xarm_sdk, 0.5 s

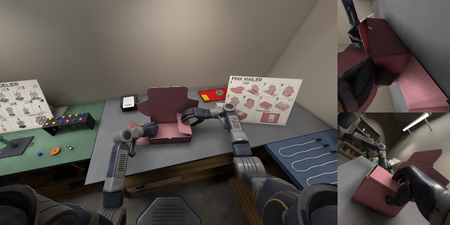R 522 -111 894, -3 67 -74, -3 74 67, 58, tips 15 9 124, 21 81 126, 4 82 125, -12 82 122, -27 84 109. L 527 107 823, 73 7 -68, -6 100 4, 0, tips 14 -42 123, 19 -55 125, 4 -53 125, -13 -51 121, -27 -51 109. Base. Head 0 47. Camera 112 -2 1424, 68 0 -73, 0 -100 0
right.set_servo_cartesian([522.1, -111.0, 894.2, 137.7, 0.2, -177.5])
right.set_gripper_position(510)
right.move_thumb(14.9, 8.7, 123.9)
right.move_index(20.6, 80.5, 125.5)
right.move_middle(4.1, 82.0, 125.1)
right.move_ring(-12.5, 81.8, 121.8)
right.move_little(-27.2, 84.2, 109.2)
left.set_servo_cartesian([526.7, 106.6, 822.7, 177.0, 47.4, -178.7])
left.set_gripper_position(0)
left.move_thumb(13.8, -42.2, 123.2)
left.move_index(18.8, -54.6, 125.2)
left.move_middle(4.1, -52.9, 125.0)
left.move_ring(-12.9, -51.2, 121.0)
left.move_little(-26.5, -50.8, 108.6)
base.move(0.0, 0.0, 0.0)
head.move(0.0, 47.0)

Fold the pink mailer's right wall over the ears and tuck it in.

right.set_servo_cartesian([521.9, -105.8, 877.5, 158.6, 0.2, -177.4])
right.set_gripper_position(259)
right.move_thumb(14.9, 21.7, 124.0)
right.move_index(20.6, 73.3, 125.6)
right.move_middle(4.1, 79.0, 125.1)
right.move_ring(-12.5, 73.3, 121.9)
right.move_little(-27.2, 75.1, 109.2)
left.set_servo_cartesian([524.9, 107.1, 814.5, 177.2, 47.9, -179.0])
left.set_gripper_position(2)
left.move_thumb(20.1, -76.6, 103.8)
left.move_index(19.8, -33.5, 114.9)
left.move_middle(4.7, -43.0, 120.0)
left.move_ring(-12.3, -48.1, 119.7)
left.move_little(-26.9, -49.8, 108.1)
base.move(0.2, 0.0, 0.0)
head.move(-0.1, 47.0)
